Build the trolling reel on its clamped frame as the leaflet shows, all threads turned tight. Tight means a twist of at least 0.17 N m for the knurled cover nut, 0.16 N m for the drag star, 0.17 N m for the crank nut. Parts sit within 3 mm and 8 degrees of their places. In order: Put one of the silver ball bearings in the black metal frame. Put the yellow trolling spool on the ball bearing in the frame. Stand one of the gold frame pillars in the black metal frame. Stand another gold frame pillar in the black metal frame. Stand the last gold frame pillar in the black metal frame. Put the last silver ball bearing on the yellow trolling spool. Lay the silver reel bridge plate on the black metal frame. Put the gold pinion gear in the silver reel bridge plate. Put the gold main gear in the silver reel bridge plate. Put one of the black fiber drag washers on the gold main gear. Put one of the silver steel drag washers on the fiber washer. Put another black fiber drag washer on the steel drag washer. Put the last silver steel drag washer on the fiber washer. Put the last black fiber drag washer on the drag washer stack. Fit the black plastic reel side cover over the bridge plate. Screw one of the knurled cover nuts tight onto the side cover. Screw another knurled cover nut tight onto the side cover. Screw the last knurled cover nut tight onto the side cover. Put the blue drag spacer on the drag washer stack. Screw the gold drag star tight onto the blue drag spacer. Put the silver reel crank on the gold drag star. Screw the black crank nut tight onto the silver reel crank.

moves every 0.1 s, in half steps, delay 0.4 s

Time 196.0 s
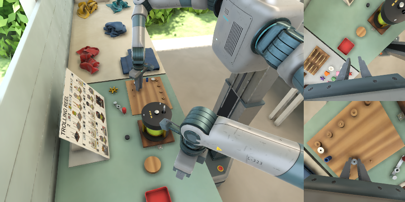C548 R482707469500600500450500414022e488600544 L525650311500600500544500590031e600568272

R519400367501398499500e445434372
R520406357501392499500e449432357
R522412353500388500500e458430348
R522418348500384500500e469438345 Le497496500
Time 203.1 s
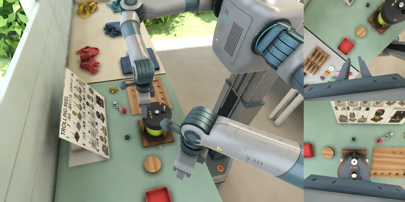C548 R491672387500600500512500599022e477586469 L525650311500600500544500590031e599568272

R503498503500366500500e500482492
R503496503500354500500
R503496503499350501500
R503496503500350500500
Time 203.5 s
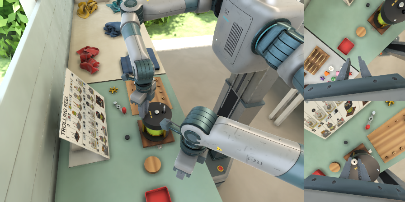C548 R491673387500600500543500590033e477587469 L525650311500600500544500590031e599568272

R503498503500348500500
R501498501500348500500
R501498501500348500500
R501498501500348500500
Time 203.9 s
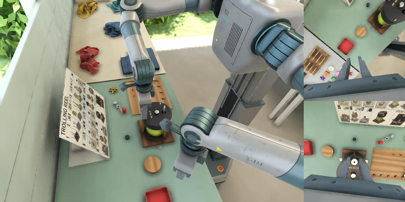C548 R491672387500600500464500593033e477584469 L525650310500600500544500590031e599568272

R503498503500348500500
R501498504500350500500e500488497
R501498504500350500500
R500498503500350500500
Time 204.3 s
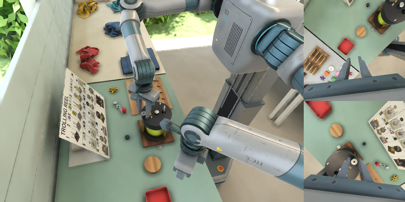C548 R491672387500600500406500534033e477583468 L525650310500600500544500590031e599568272

R501498501500348500500
R503498503500348500500
R503498503501348499500
R503498503501348499500
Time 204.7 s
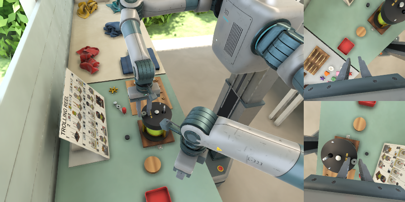C548 R491672387499600500412500452033e477581468 L525650310500600500544500590031e599568272

R501498501500348500500
R501498501500350500500e502494493
R501498504500350500500
R501498504500350500500
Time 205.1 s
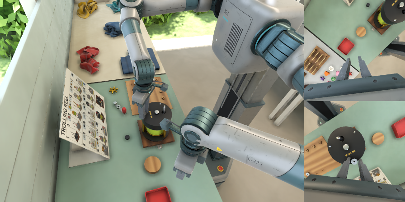C548 R492672387500600500479500402033e477580468 L525650310500600500544500590031e599568272

R503498503500348500500
R501498501500348500500
R501498501500408500500
R501498501499500501500e502496493
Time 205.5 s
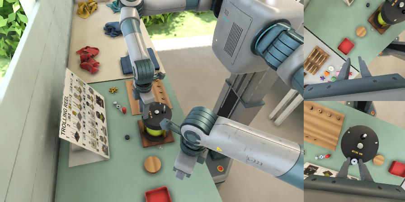C548 R491672387500600500559500420033e477579467 L525650310500600500544500590031e600568272

R503498503499582501484
R503498503499628501500
R501498504500644500500
R500498503500650500500
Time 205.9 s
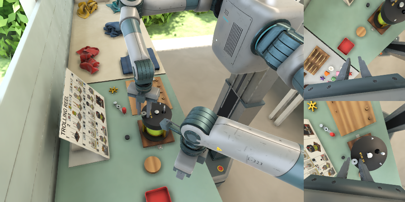C548 R491672387500600500597500477033e477579467 L525650310500600500544500590031e600568272

R501498501500652500500
R501498501500652500500
R501498501500652500500
R501498501500650500500e500504503
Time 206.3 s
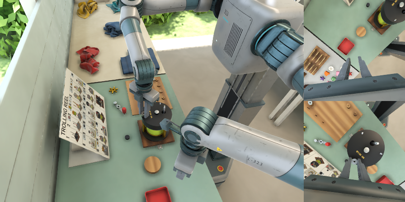C548 R492672387500600500562500421023e477579467 L525650310500600500544500590031e600569272

R501498501499650501500
R501498501499652501500
R501498501499652501500
R501498501499652501500
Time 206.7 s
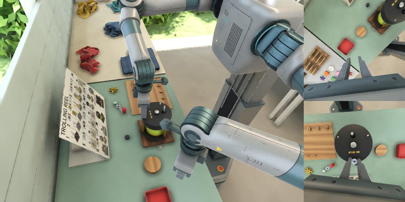C548 R492672387500600501481500402023e477581467 L525650311500600500544500590031e600568272

R501498501499652501500
R501498501499652501500
R501498501499652501500e500506503
R501498501499652501500
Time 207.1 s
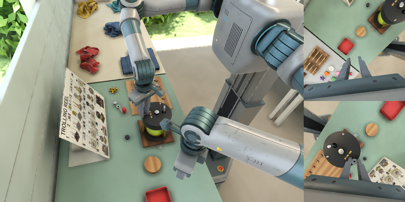C548 R492672387500600501414500450023e477582468 L525650310500600500544500590031e600568272

R501498501499650501500
R501498501499650501500
R501498501499650501500
R501498501499652501500
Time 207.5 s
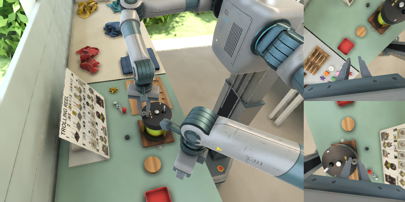C548 R492673387500600500405500532023e477583468 L525650311500600500544500590031e600568272

R500498503500652500500e501510499
R500498503500652500500
R500498503500652500500
R500498503500630500500
